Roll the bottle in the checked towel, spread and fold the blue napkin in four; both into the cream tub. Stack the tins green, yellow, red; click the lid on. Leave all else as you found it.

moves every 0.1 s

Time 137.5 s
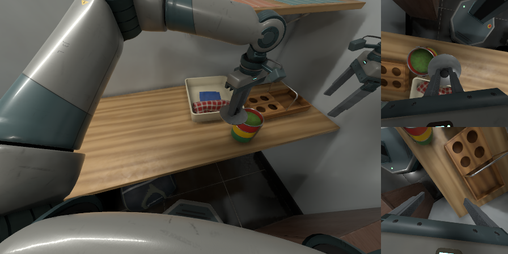C552 R641587347500600501547500588128e657520262 L545592340500600500415500447026e460513343 E508552

L541503507
L553504510
L553504509e554513487
L544504508
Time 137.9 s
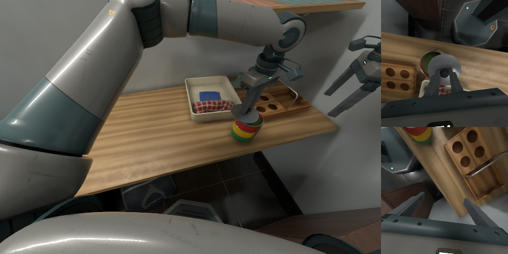C552 R641587347500600501547500588128e656520262 L559593342499600499415499447026e474517340 E508552

L527508505
L513512503
L503516501
L500516500
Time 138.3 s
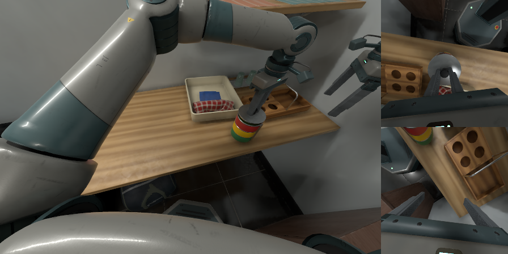C552 R641587347500600501547500588128e656520262 L566596344500600500415500447026e481519339 E508552

L499514499
L500512499
L499510499
L499512499
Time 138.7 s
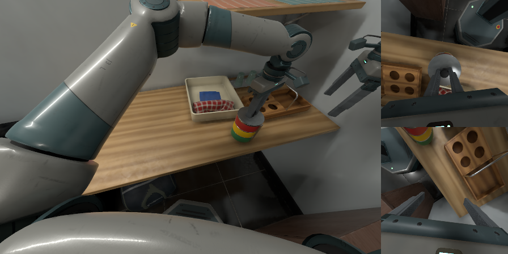C552 R641587347500600501547500588128e656520262 L566599344500600500415500447026e481521339 E508552

hold
L497512499
R499499500
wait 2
L497507499
L497503499
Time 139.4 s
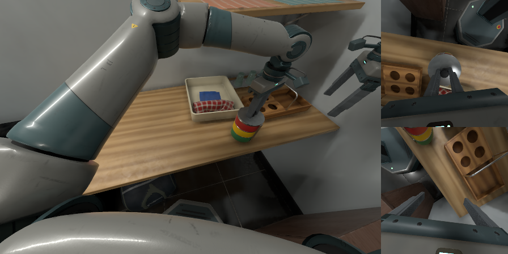C552 R641587347500600501547500588128e656520263 L567600344500600500415500447026e482522340 E508552

L497499499
L497495499
L497494499
hold
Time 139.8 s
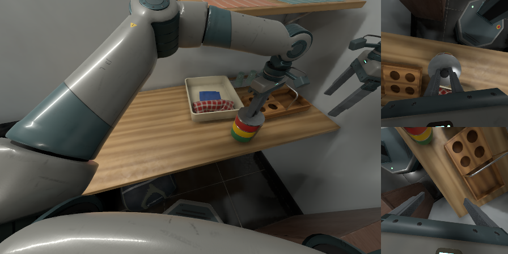C552 R641587347500600500547500588128e656520262 L566599344500600500415500447026e481521339 E508552

hold
hold
hold
hold
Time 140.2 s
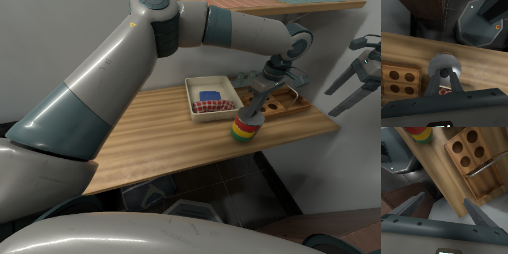C552 R641587347500600501547500588128e656520262 L566599344500600500415500447026e481521339 E508552

hold
L499498499
L499500499500499500534
hold
hold
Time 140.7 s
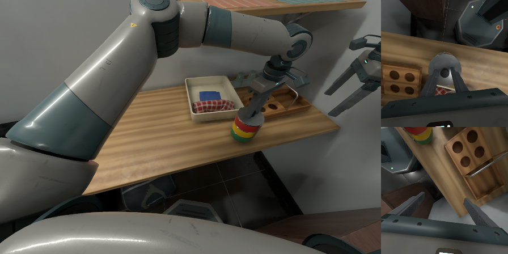C552 R641587347500600501547500588128e656520262 L566599344500600500415500447055e481521339 E508552

hold
L498499499
L498491499e503493497
L498479499e501488496
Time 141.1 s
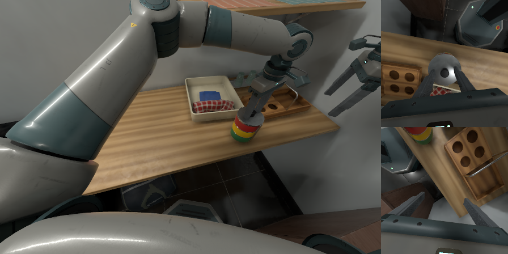C552 R641587347500600501547500588128e656520262 L566599344500600499415499447060e481521339 E508552

L496462499e499480494
L491450500e493476494
L476451503e479475499
L460460505e463478505
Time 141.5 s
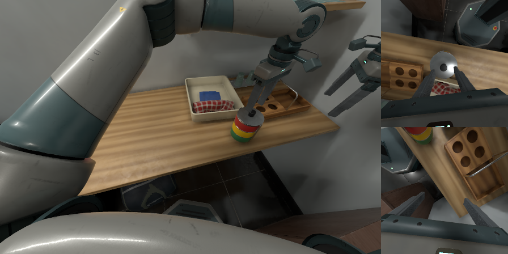C552 R641587347500600501547500588128e656520262 L564586344500600500415500447060e478513338 E508552

L445474507e450484510
L437485508e442490512
L433492509e439494511
L433495509e438496509
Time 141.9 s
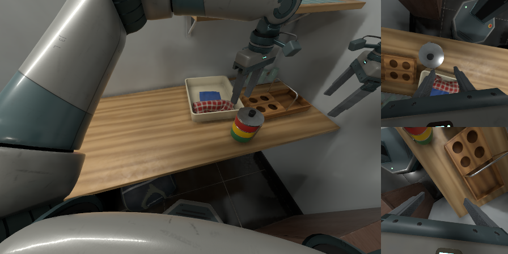C552 R641587347500600501547500588128e657520262 L546580347500600500415500447060e461508341 E508552

L433496508
L435496508
L445497506
L457497505
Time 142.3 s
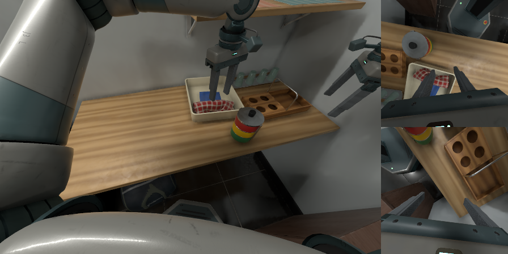C552 R641587347500600501547500588128e657520262 L527579350501600500415500447060e441508343 E508552

L473498502
hold
L494499500
hold
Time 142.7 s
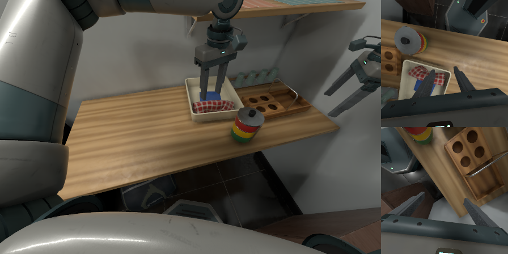C552 R641587347500600501547500588128e657520262 L520579351500600500415500447060e435508343 E508552

hold
hold
hold
hold
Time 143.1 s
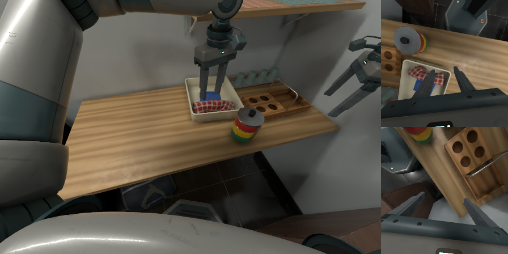C552 R641587347500600501547500588128e657520262 L520579351500600500415500447060e435508343 E508552

hold
hold
hold
hold
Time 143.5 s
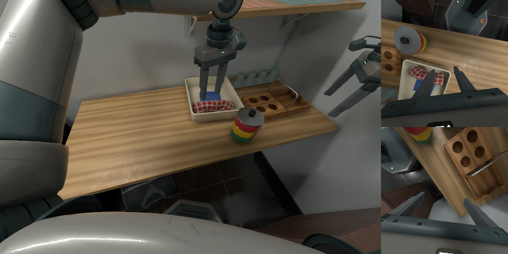C552 R641587347500600501547500588128e657520262 L520579351500600500415500447060e435508343 E508552

done
